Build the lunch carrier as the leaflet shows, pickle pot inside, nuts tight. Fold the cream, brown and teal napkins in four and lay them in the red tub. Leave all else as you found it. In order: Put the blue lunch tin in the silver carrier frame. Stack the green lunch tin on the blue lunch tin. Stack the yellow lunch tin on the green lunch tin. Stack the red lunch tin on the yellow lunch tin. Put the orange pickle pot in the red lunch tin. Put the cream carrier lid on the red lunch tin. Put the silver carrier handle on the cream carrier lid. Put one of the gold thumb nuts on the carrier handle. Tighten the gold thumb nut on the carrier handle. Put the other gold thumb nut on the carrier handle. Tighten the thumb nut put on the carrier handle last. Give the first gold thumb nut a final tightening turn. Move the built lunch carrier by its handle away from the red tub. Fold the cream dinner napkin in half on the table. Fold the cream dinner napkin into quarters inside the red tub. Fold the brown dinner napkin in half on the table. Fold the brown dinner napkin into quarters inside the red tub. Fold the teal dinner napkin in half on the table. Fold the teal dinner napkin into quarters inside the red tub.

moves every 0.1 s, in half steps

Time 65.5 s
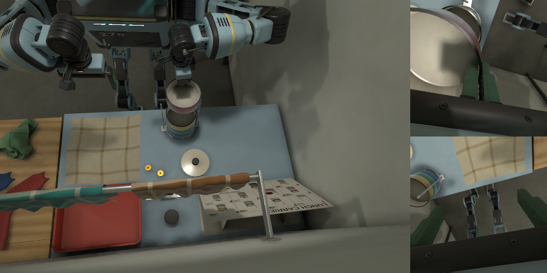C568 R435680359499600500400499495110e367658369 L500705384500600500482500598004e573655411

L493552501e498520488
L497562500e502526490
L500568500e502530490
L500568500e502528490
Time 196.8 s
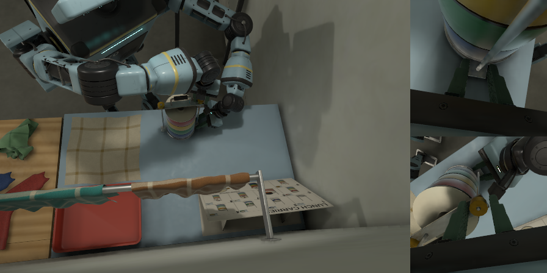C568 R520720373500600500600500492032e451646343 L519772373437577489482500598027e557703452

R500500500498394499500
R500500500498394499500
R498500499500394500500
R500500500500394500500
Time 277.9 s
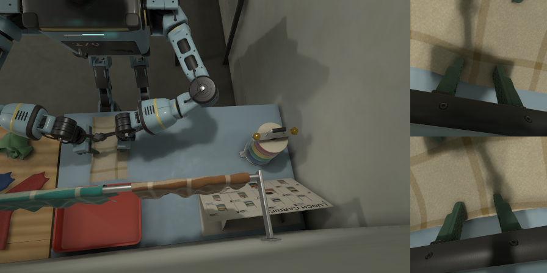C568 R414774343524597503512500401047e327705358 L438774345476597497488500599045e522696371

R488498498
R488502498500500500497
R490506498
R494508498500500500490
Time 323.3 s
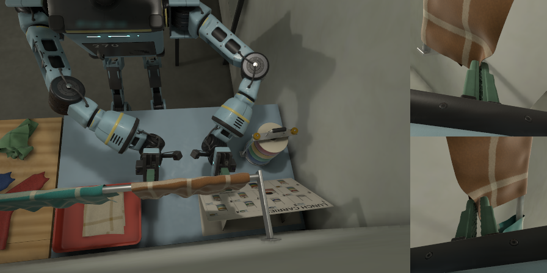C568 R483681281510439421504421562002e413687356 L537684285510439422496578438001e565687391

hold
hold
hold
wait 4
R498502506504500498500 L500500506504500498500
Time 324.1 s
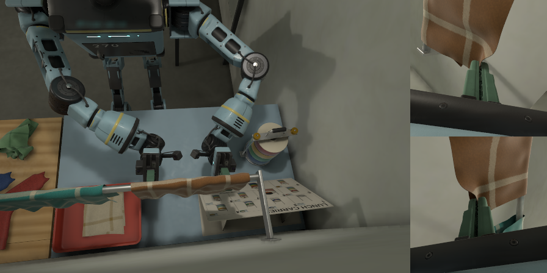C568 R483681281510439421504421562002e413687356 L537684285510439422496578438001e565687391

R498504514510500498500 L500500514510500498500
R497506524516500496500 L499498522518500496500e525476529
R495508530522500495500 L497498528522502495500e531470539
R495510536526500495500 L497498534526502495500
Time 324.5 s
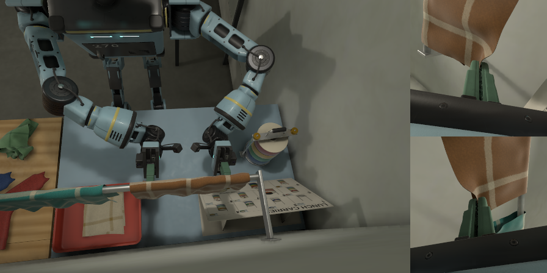C568 R483682285509446416502416554002e408684353 L537684288509446416498584446001e570683397

R495510540530502495500e478478491 L497500538530502495500
R495512542532502495500e482480494 L495502540534502495500
R495512542534502495500e482488494 L495502538534502495500
R493512536534502497500e484488496 L495506536534500497500
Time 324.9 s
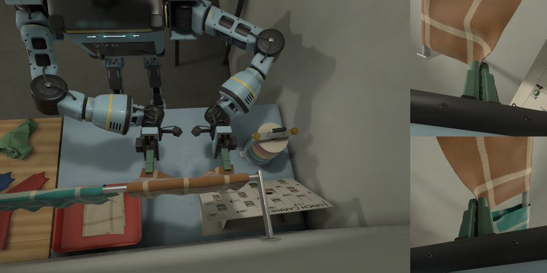C568 R481684295506470405499405530002e404680352 L536684298506470405501595470001e577677410

R495512534534500499500 L495510534534500499500
R495508534532500501500 L495506532532502501500
R495514534534500503500 L495512532534502503500
R495510534534500501500 L495510532534500503500
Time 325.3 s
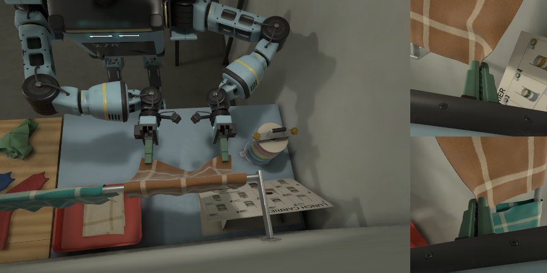C568 R480687303506495400500400505002e401679351 L535686305505495400500600495001e580672419

R495510532534500501500 L495512532534500501500
R495512532534500501500 L495512532536500501500
R495510534534500501500 L495512534536500503500
R493510536534500501500e498494498 L495512536534500503500e506494518
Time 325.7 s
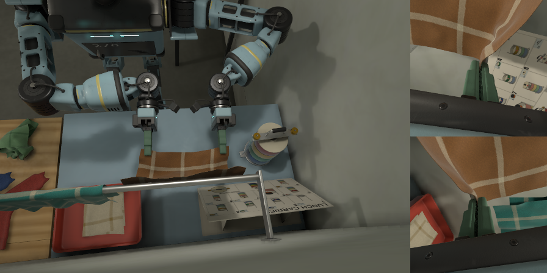C568 R478689310506521402501402479002e399679350 L534688312505521402499598521001e582668425

R491510538534500503500 L493512538534500501500e502496514
R487510540534500503500 L487512540534500501500e500490508
R483512542534498501500 L483512542534498503500e498490500
R477514543534498501500e486496498 L479516545536498503500e496490496
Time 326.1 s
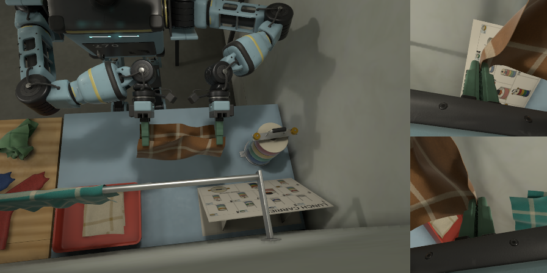C568 R476692319506545411503411455002e398679350 L532690321505544410497590544001e582667427

R475514543532500503500e484484498 L475518547536500501500e494486492
R473516545532500503500e482480498 L473516549536500501500e494486488
R471514547534498503500e478480497 L471516549534498503500e492488484
R467514547534500501500e472482495 L467516549532498503500
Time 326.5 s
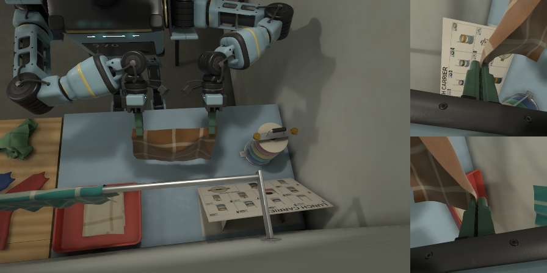C568 R469695329505566425505425435002e394675349 L526694332505566425496575566001e581664425

R463512543530500501500e470478497 L465514547530500501500
R459510539526500503500e460472497 L459508541526500501500
R453510535524500503500e452464499 L451510535524498503500
R445512531520500503500e442462500 L445510531520498503500
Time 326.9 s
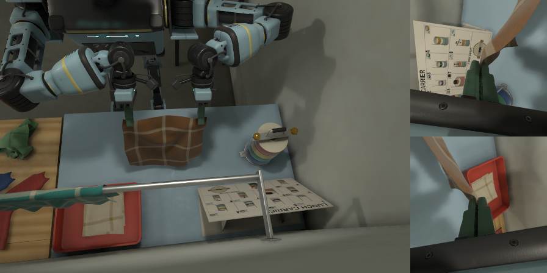C568 R460698337504580440506439421002e386669349 L516697341505580440494560579001e578658419

R441506528516498500500e436458504 L441506528516500500500
R437506526514498500500 L437506526514500500500
R437506524512500500500 L437506524512500502500
R439506520512500500500 L439506522512500502500
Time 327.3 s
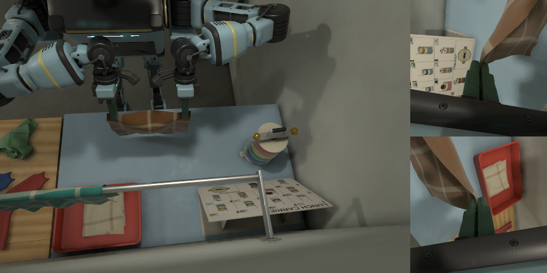C568 R447699343505585448507448415002e372665349 L503698347504586448493552585001e571652409

R443506518510500502500 L443506520510500500500
R448506517510500502500 L448504517508500500500
R450504515508500500500 L450504513508500502500
R452502511506500500500 L452502511506500502500
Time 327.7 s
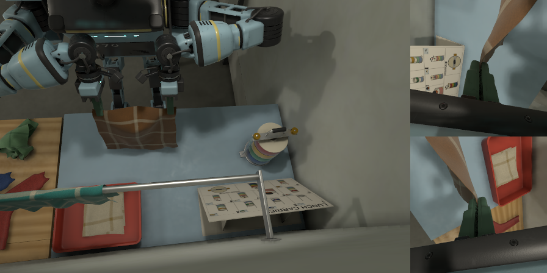C568 R435700347504589454507454411002e360667350 L491699351504589454493546589001e563647400

R456502509504500502500 L454502509506500500500
R458504509504500502500 L458504509
R458504509506500500500e437436534 L458504509504500500500e465478477
R462502507 L462502507504500500500
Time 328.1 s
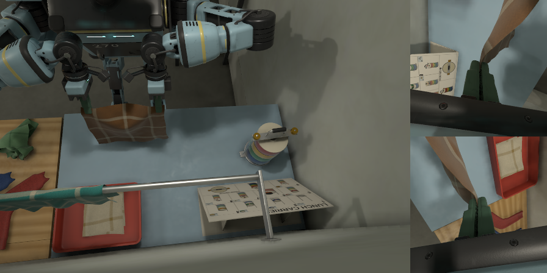C568 R425701349504590457508457410002e349663354 L481700353504590457493543590001e555643393

R466498507504502500500 L466498507504500500500
R476504505 L476502505
R484502502502500500500 L484502502
R492500502 L492502502
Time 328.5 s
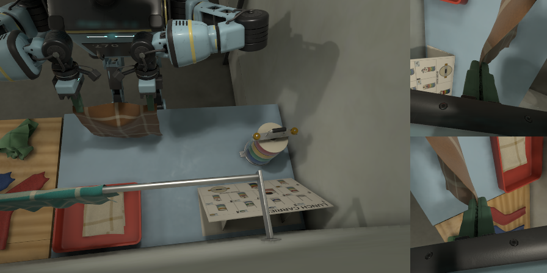C568 R419701350504591459507459409002e343661357 L476700354504591459493541591001e550641390

hold
R500500500
hold
hold
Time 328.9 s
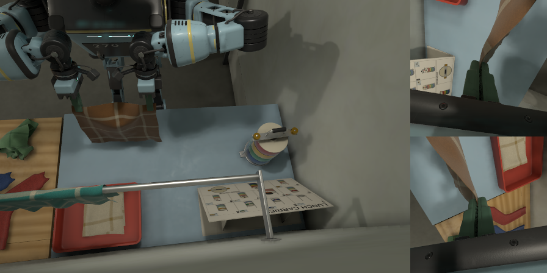C568 R419701350504591459507459409002e342661357 L475700354504591459493541591001e549641390

hold
hold
hold
hold
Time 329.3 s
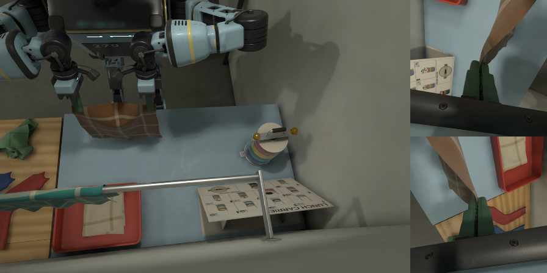C568 R419701350504591459507459409002e342661357 L475700354504591459493541591001e549641390

hold
hold
hold
hold
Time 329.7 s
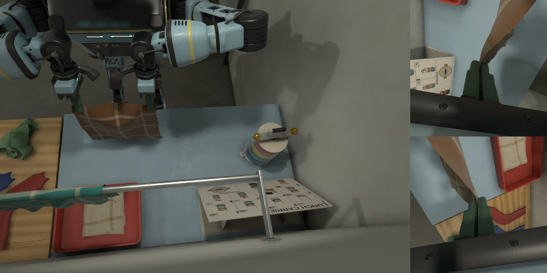C568 R419701350504591459507459409002e342661357 L475700354504591459493541591001e549641390

hold
hold
hold
hold
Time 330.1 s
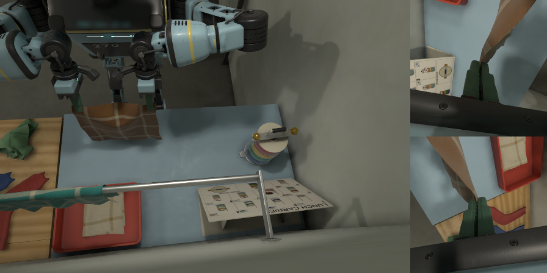C568 R419701350504591459507459409002e342661357 L475700354504591459493541591001e549641390

hold
hold
hold
hold
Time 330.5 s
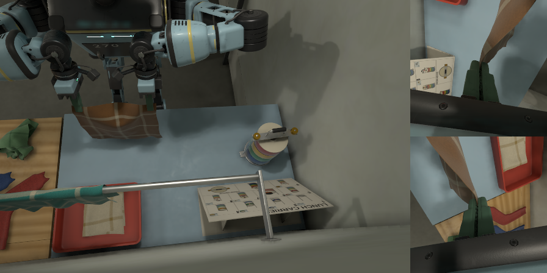C568 R419701350504591459507459409002e342661357 L475700354504591459493541591001e549641390

hold
hold
hold
hold
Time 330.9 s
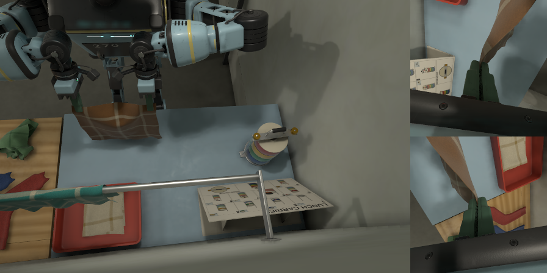C568 R419701350504591459507459409002e342661357 L475700354504591459493541591001e549641390

hold
hold
hold
hold
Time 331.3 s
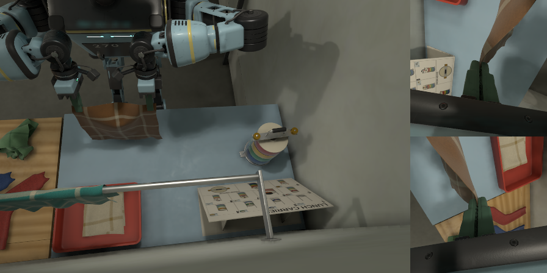C568 R419701350504591459507459409002e342661357 L475700354504591459493541591001e549641390

hold
hold
R498502504502500500500 L500500504502500500500
R494504508504500500500 L502502508504500500500
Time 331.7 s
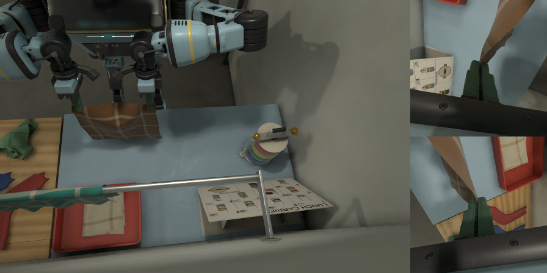C568 R419701350504592460507460409002e342661357 L475700355504591460493540591001e549641390

R492506514504500500500 L502506514506500502500
R492508518506500500500 L503508520506500502500
R489510520508500502500 L505510522506500500500
R489510520508500502500 L505512520506500500500
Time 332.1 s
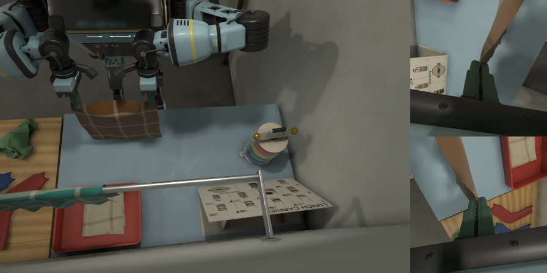C568 R416703354503593464508464407002e340662358 L476702359503593464492537593001e551642390

R492514516506500500500 L504514516506500500500
R494516512504500500500 L502516512506500500500
R496518504504500500500 L502518506
R498518496 L502518498504500500500
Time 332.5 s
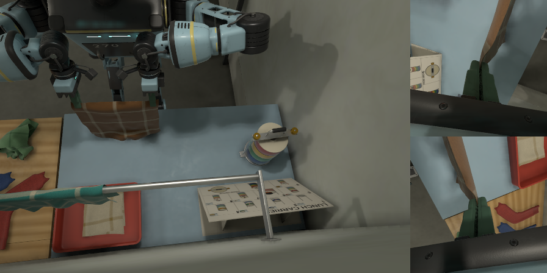C568 R415707356503594467508467406002e339664358 L477706361503594467492533594001e551643390

R498518486502500500500 L502518486
R499516476502500500500 L503516476502500500500
R501514468502500500500 L501514470502500500500
R503514464502500500500 L501514464502500500500e496508492
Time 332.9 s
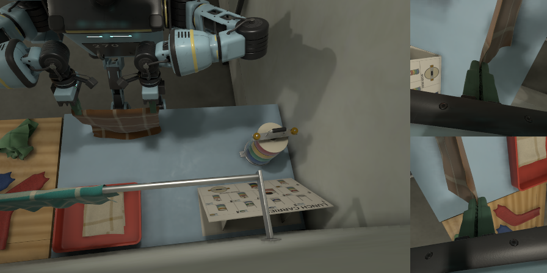C568 R415710350503595469508468405002e338668358 L477709355503595469492531595001e551646388

R503518462502500500500 L503518460502500500500
R501522460502500500500 L503522460
R501522458502500500500e498510500 L501524458502500500500
R503526456 L501526456
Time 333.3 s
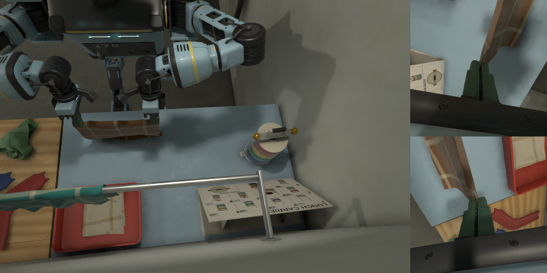C568 R416714343502595470508470405002e338671357 L478713347503595470492530595001e550649385

R503528456 L503528458502500500500
R503532458502500500500 L503532458
R501532458 L503534458
R501534458 L501536458502500500500
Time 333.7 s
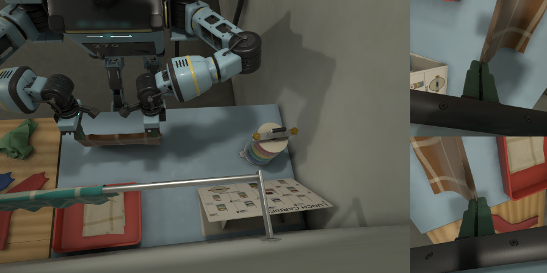C568 R416722332502596471508471405002e339675356 L478721337503596471492529595001e548655381

R501536460502500500500 L501536460
R501538460 L501538460e490520486
R503538458 L503538460502500500500e486516486
R503538460 L501538460
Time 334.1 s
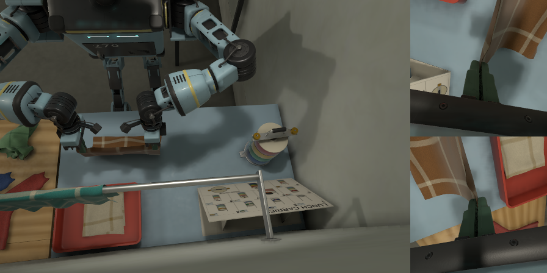C568 R417730324502596472508472404002e340680355 L479729329503596473492528596001e545659378

R503538460502500498500 L501538460
R501538460 L503538460
R501534462 L503536462502500500500
R503532466500500500500e514508494 L503532466
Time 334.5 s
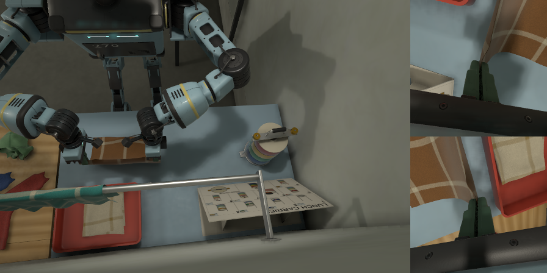C568 R417739315503596473508473404002e343684354 L479738319503597474492526596001e542665374

R503524474 L501526474
R500516482502500500500 L500518482
R498510490
R500502496500500500500 L500502498
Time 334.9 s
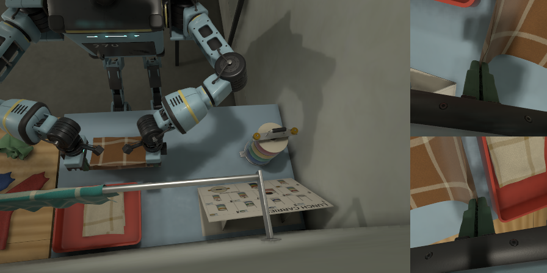C568 R417742311502597474508474404002e345685354 L479741316503596474492526596001e540668372

hold
hold
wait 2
R500498496 L500498496
R500496492 L500496492
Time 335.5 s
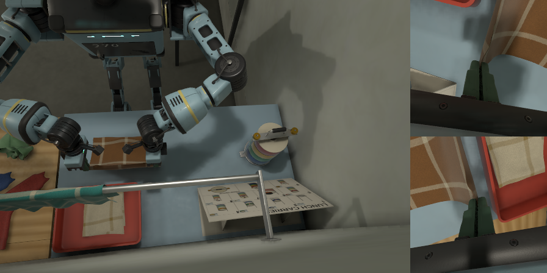C568 R417742311502597474508474404002e345685354 L479741316503596474492527596001e540668372

R500494488 L500494486
R500494484 L500494482
R503492480 L500494482
R503492480 L500492482
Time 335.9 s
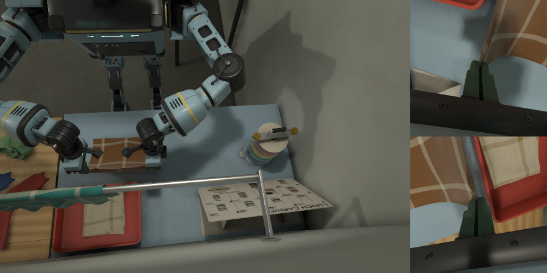C568 R418740307502597474508474404002e346685353 L479739312503596474493526596001e539668372

R501492480 L503492480
R500494482 L501492480
R500494484 L500494484
R500496488 L500496490
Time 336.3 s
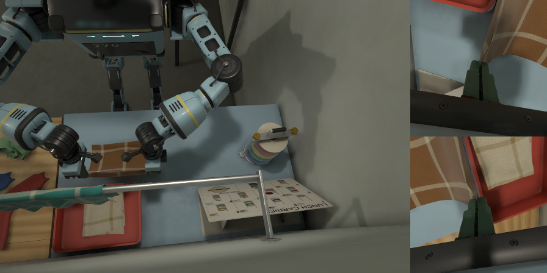C568 R418739303502597474508474404002e348684352 L480738308503596474492526596001e537668371

hold
hold
L500500500
hold
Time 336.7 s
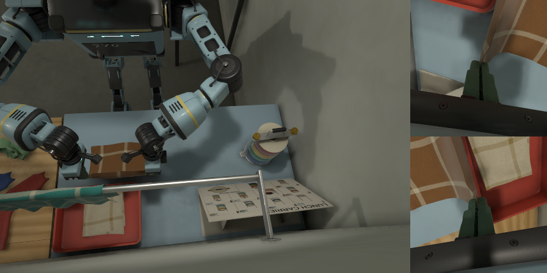C568 R418739303502597474508474404002e348684352 L480738308503596474492527596001e537668371

hold
hold
hold
R498502506498500500500 L498504506
R496506516496502500500 L496508514498500500500
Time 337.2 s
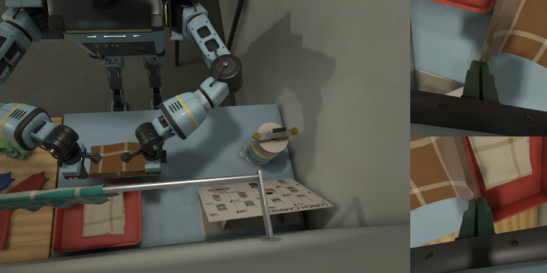C568 R418739303502596473508473404002e348684352 L480738308503596474492527596001e537668371

R491514526496502500500 L491512522494502500500e508496504
R489518532494502500500 L489514528492502500500e510492506
R489520538490502500500 L489518536490502500500e512496506
R491520542488500500500 L491522540490500500500e512498506
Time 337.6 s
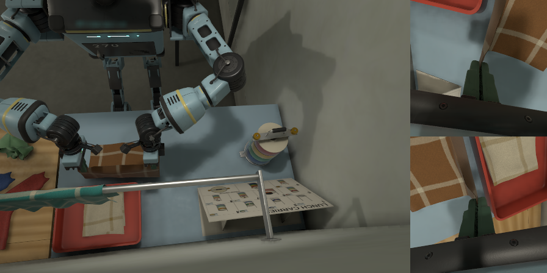C568 R416742310502595468506468406002e343686355 L477741314503595468494532594001e539667372

R493524544488500500500 L493524542490500500500
R493522544488500500500 L493520542488500500500
R493526544488500500500 L495524544486500500500
R493526540488500500500e486512510 L497526542486500500500
